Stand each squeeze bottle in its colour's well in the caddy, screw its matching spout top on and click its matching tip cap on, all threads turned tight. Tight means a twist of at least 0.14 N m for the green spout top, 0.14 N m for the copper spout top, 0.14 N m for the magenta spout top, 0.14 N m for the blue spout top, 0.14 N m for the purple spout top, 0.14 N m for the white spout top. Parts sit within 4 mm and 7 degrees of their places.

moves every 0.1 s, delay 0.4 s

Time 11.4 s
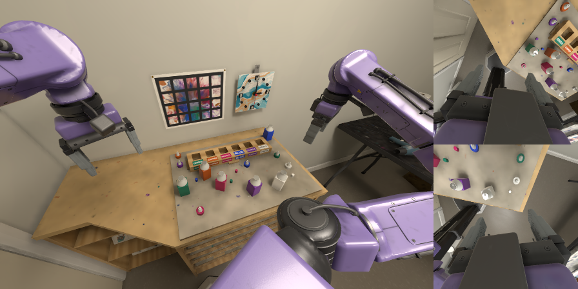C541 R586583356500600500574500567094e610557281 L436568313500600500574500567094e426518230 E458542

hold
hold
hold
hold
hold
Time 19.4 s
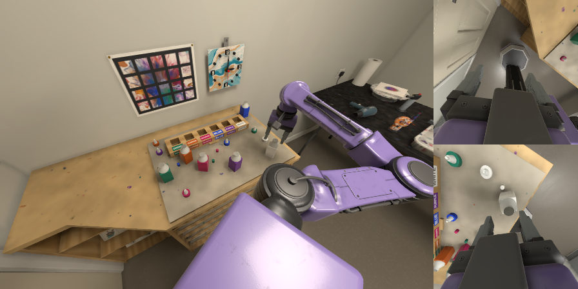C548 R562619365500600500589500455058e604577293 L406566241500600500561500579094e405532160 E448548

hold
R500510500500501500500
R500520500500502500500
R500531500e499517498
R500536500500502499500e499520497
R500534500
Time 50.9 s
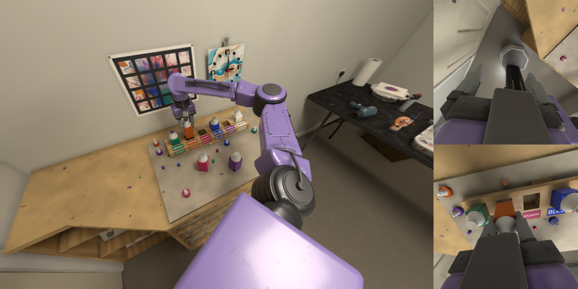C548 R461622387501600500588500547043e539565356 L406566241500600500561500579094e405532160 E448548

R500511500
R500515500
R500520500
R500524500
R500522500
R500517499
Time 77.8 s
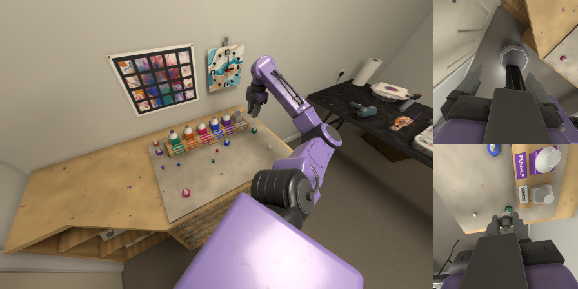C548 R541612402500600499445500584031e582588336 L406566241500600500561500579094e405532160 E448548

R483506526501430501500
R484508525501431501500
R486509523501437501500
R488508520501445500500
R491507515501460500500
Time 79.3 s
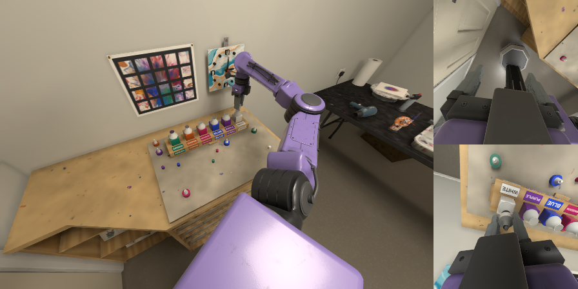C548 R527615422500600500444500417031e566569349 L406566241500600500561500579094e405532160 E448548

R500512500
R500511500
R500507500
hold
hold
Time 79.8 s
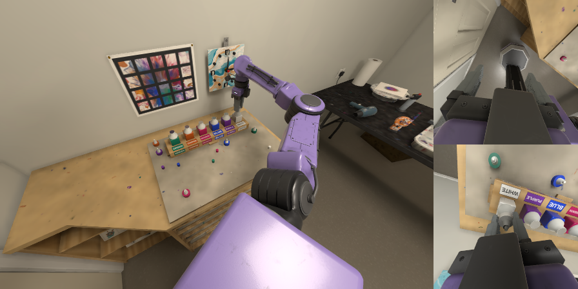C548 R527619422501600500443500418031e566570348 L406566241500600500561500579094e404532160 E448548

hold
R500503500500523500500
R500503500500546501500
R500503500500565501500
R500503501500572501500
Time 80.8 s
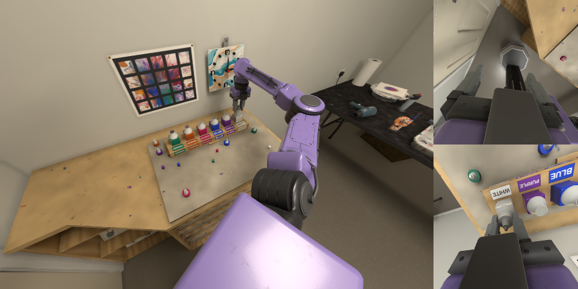C548 R527621422500600500407500462031e567570349 L406566241500600500561500579094e405532160 E448548

R500502500500574500500
R501502500500574500500
R500502500500574500500
R500502500500574500500
R500502500500574500500e501503500
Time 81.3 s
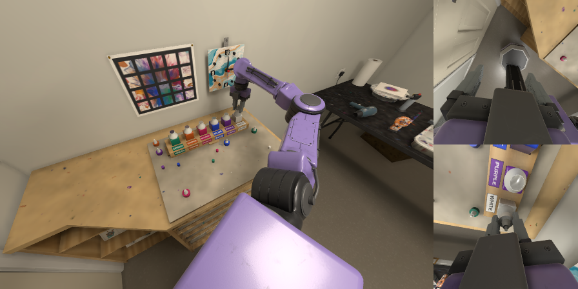C548 R527621422500600500427500569031e567570348 L406566241500600500561500579094e405532160 E448548

R501502500500575500500
R501502500500575500500
R501501500500574500500
R500501500500574500500
R500501500500574500500
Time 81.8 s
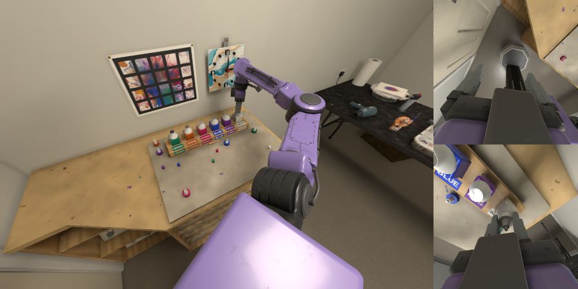C548 R527621422500600500522500598031e566569348 L406566241500600500561500579094e404532160 E448548

R500501500500574500500
R500501500500574500500
R500501500500574500500
R500501500500573500500
R500501500500573500500
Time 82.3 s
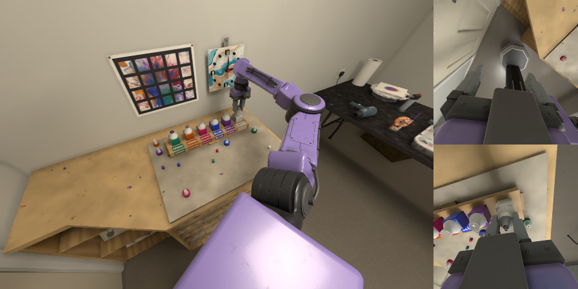C548 R527621422500600500595500530031e566569348 L406567241500600500561500579094e404532160 E448548

R500501500500573500500
R500501500500573500500
R500500500500573500500
R500500500500570500500e501501499
R500500500500551500500
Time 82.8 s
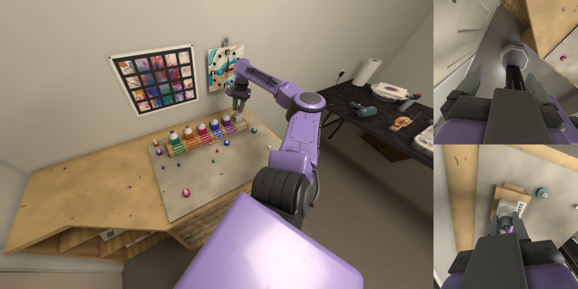C548 R527622422500600500574500433031e566568348 L406567241500600500561500579094e404532160 E448548

R500500500500528500512
hold
hold
hold
hold
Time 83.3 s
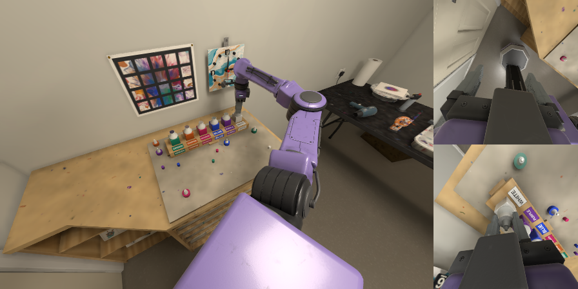C548 R527621422500600500492500400031e566567348 L406566241500600500561500579094e404532160 E448548

hold
R500500499500477500500
R500500499500454500500
R500500499500436500500
R500500500500430500500
R500500500500428500500
R500500500500427500500
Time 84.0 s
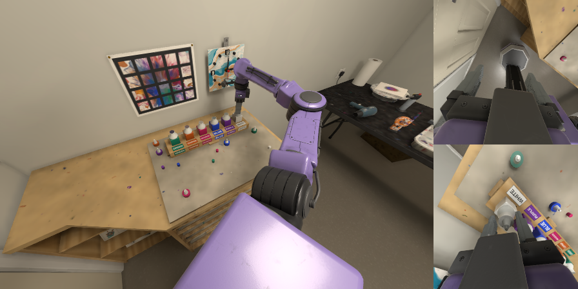C548 R527621422500600500492500400043e566567348 L406566241500600500561500579094e405532160 E448548

R500499500500427500500
R500500500500427500500
R500500500500427500500
R500500500500427500500
R500500500500427500500
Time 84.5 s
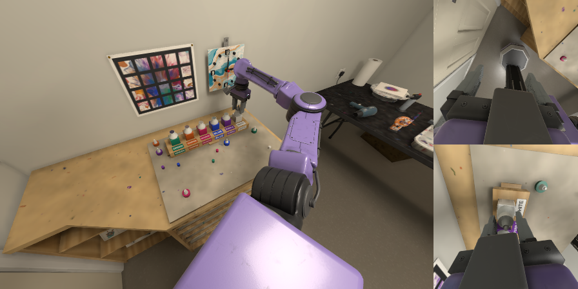C548 R527622422500600500577500436043e567568348 L406566241500600500561500579094e405532160 E448548

R500500500500427500500
R500500500500427500500
R500500500500427500500
R500500500500427500500
R500500500500427500500
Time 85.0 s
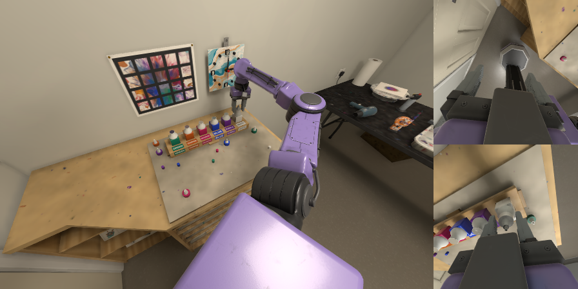C548 R527621422500600500594500533043e567569348 L406566241500600500561500579094e405532160 E448548

R500500499501427500500
R500500499501427500500
R500500500500427500500
R500499500500427499500
R500499500500427499500
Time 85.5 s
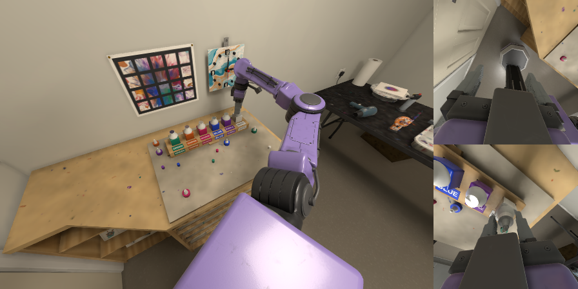C548 R527621422500600500520500598043e566569348 L406566241500600500561500579094e405532160 E448548

R499500500500427500500
R500500500500427500500
R500500500500427500500
R500500500500427500500
R500500500500427500500
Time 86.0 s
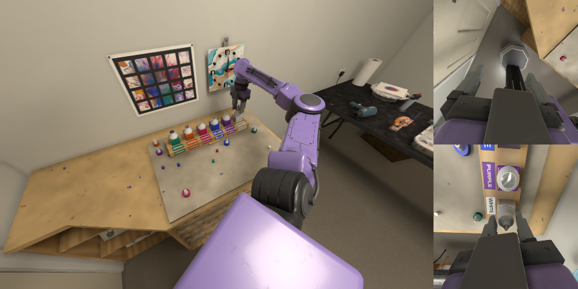C548 R527621422500600500426500567043e567569348 L406566241500600500561500579094e405532160 E448548

R500500500500427500500
R500499500500431500500
R500500500500450500500
R500500500500472500500
hold
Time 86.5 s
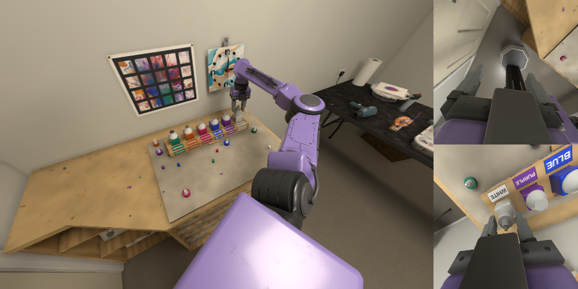C548 R527622422500600500404500471043e567570348 L406566241500600500561500579094e405532160 E448548

R500500500500497500460
R500500500500500500460
R500500500500500500469
hold
hold
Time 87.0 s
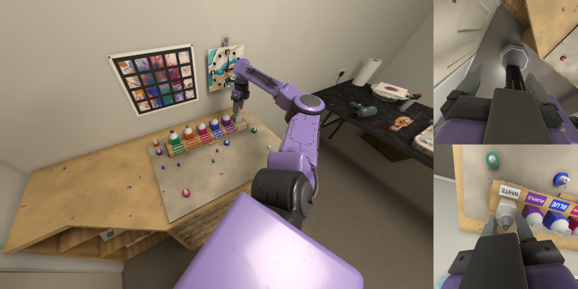C548 R527622422500600500441500419043e567570348 L406566241500600500561500579094e405532160 E448548

hold
R500500499500523500500
R500500499500546500500
R500500500500565500500
R500500500500571500500
R500500500500573500500
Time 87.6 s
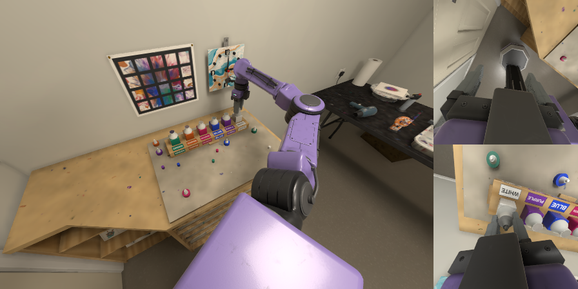C548 R527622422500600500441500419031e567570348 L406566241500600500561500579094e405532160 E448548

R500500499500573500500
R500500499500573500500e501504501
R500500499500573500500
R500500500500574500500
R500500500500574500500
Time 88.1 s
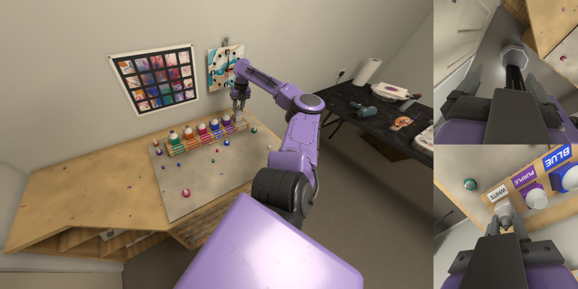C548 R527622422500600500400500495031e566569348 L406566241500600500561500579094e405532160 E448548

R500500500500573500500
R500500500500573500500
R500500500500573500500
R500500500500573500500
R500500500501573500500
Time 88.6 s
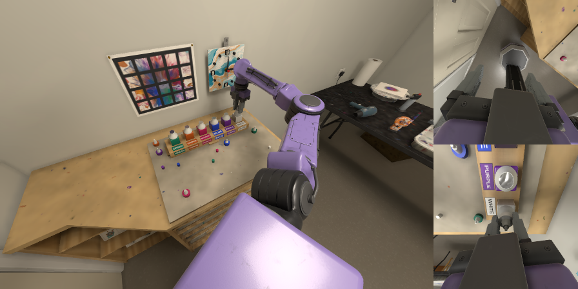C548 R527622422500600500445500584031e567570348 L406566241500600500561500579094e405532160 E448548

R500500500501573500500
R500500500501574500500
R500500500500574500500
R500500500500573500500
R500500500500573500500
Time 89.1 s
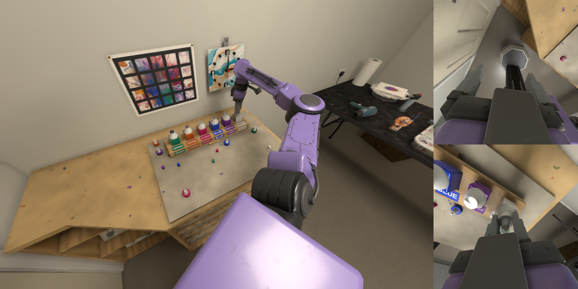C548 R527622422500600500544500590031e567570348 L406566241500600500561500579094e405532160 E448548

R500500500500573500500
R500500500500573500500
R500500500500573500500
R500500500500573500500
R500500500500574500500e501501499
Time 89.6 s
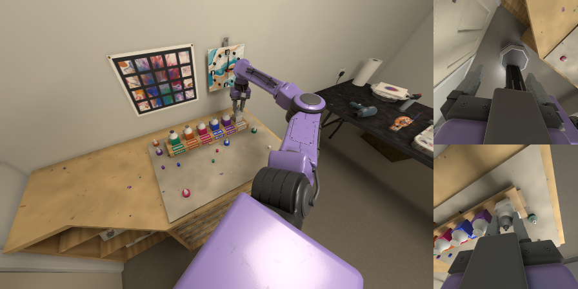C548 R527622422500600500600500508031e567569348 L406566241500600500561500579094e405532160 E448548

R500500500500574500500
R500500500500573500500
R500500500500569500500
R500500500500550500500
R500500500500528500512
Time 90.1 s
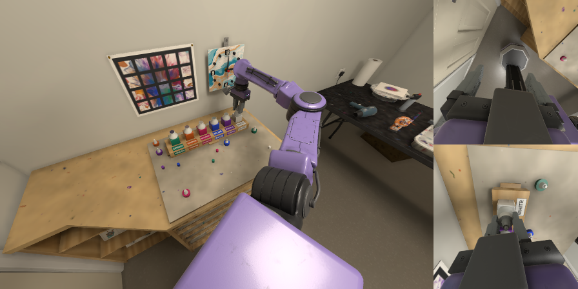C548 R527622422500600500558500418031e566568348 L406566241500600500561500579094e405532160 E448548

hold
hold
hold
hold
R500499499500479500500
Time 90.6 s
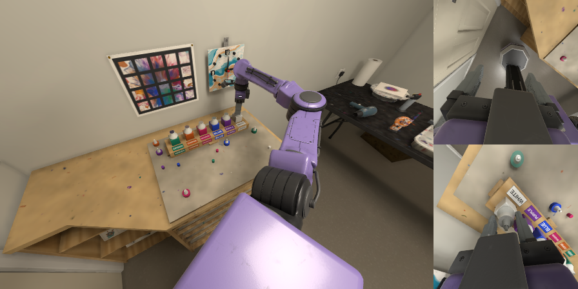C548 R527622422500600500487500401043e566567348 L406566241500600500561500579094e405532160 E448548

R500499499500458500500
R500500500500441500500
R500500500500435500500
R501500500500434500500
R500500500500434500500
R500500500500434500500
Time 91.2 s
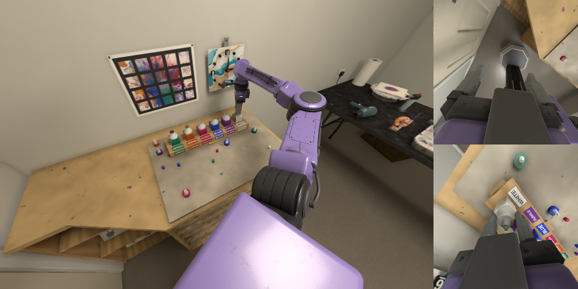C548 R527622422500600500504500400043e566567348 L406566241500600500561500579094e405532160 E448548

R500500500500437500500
R500499500500454500500
hold
hold
R500500500500498500460
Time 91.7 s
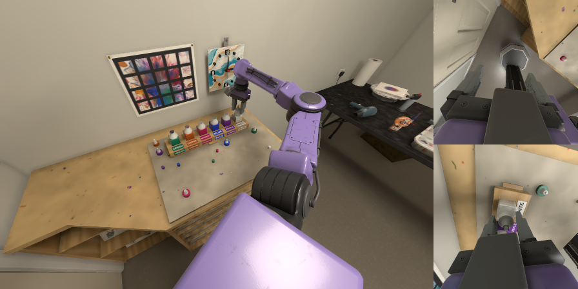C548 R527622422500600500582500443043e566568348 L406566241500600500561500579094e405532160 E448548

R500500500500500500460
R500500500500500500469
hold
hold
hold
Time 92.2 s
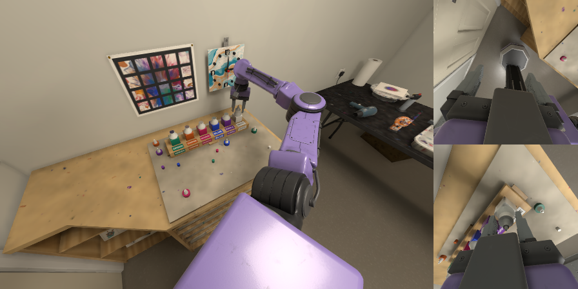C548 R527622422500600500598500480031e566568348 L406566241500600500561500579094e405532160 E448548

R500500500501521500500
R500500500501542500500
R500501500500560500500
R500501500500566500500e500501500
R500501500500567500500
R500500500500564500500
R500500500500546500500
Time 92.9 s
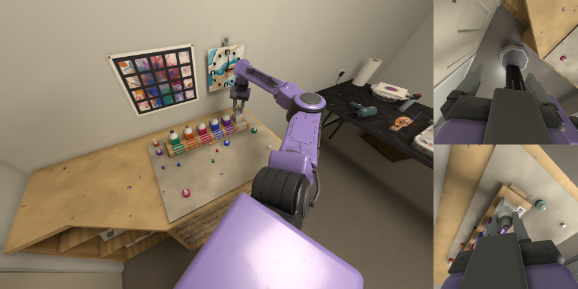C548 R527622422500600500593500463031e567568348 L406566241500600500561500579094e405532160 E448548

R500500500500526500500
hold
hold
hold
R500500500500502500500
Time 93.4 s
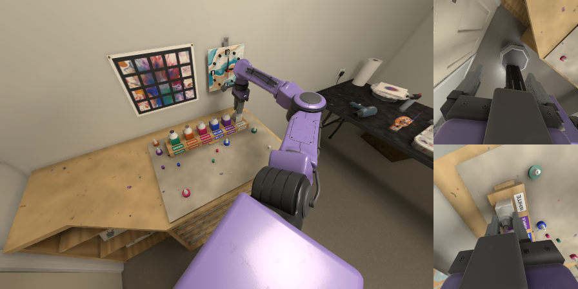C548 R527622422500600500531500405031e566568348 L406566241500600500561500579094e405532160 E448548

hold
hold
R500500500500502500514
hold
hold
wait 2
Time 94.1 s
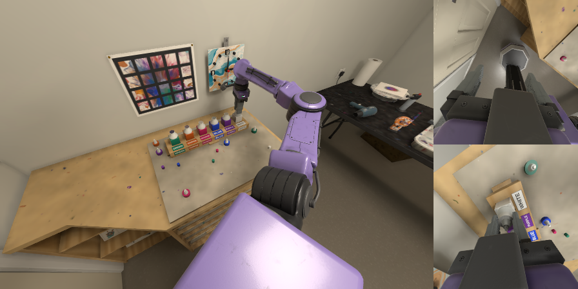C548 R527622422500600500523500403031e566568348 L406566241500600500561500579094e405532160 E448548

hold
R500486499500485502500
R502471497499470504500
R508459493497456507500e504504499
R516459487495448507500e505508499
R527479481493444507500
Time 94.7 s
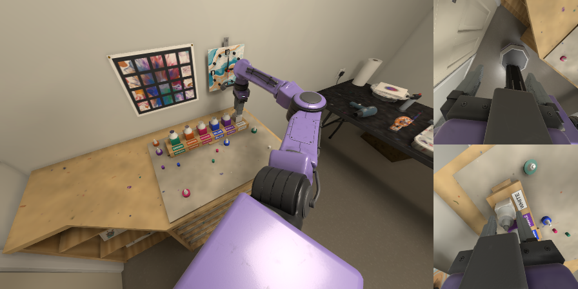C548 R527622422500600500522500402045e566567348 L406566241500600500561500579094e405532160 E448548

R536503477492442506500
R540526476491441505500
R539539477490439503500
R536547479489439501500
R532549480489439499500e507513495
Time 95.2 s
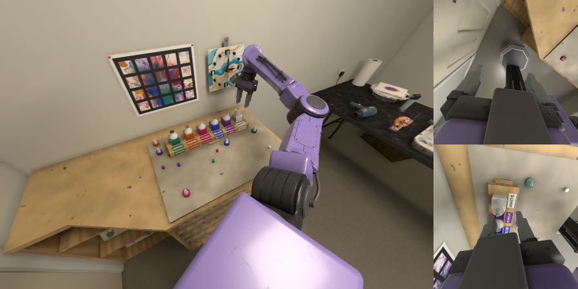C548 R533609418493599492576500435045e569570347 L406566241500600500561500579094e405532160 E448548

R527546484490446498500
R522539488491454498500
R514526493494470498500
R508513496497484499500
hold
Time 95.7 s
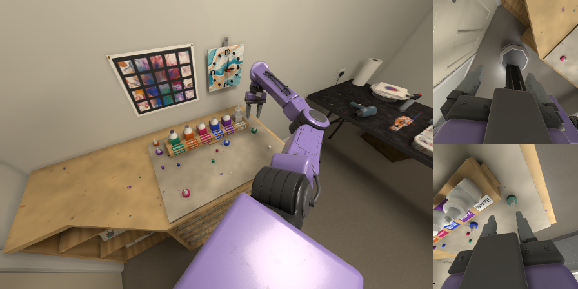C548 R546624410502597477600500507045e573581344 L406566241500600500561500579094e404532160 E448548

hold
hold
hold
R499513500
R499525501
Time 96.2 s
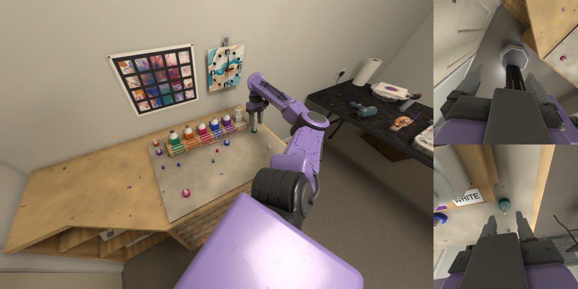C548 R552634407515595473588500547045e574582343 L406566241500600500561500579094e405532160 E448548

R500532501
R500529501
R501521500
R500512500
R500505500
hold
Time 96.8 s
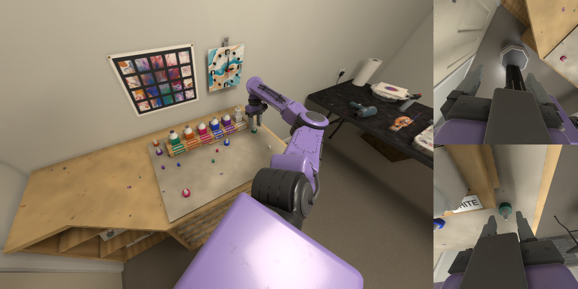C548 R552640407515595473588500547045e574582344 L406566241500600500561500579094e405532160 E448548

hold
R500500500500500500460
R500500500500500500460
R500500500500500500469
hold
